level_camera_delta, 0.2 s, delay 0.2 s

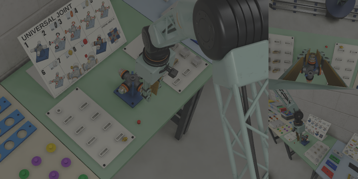R 105 1251 738, 0 100 0, -68 0 -73, 31. Base. Camera 1359, 3 86 51, 100 -3 0

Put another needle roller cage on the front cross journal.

R491500507500500500491 B500500500
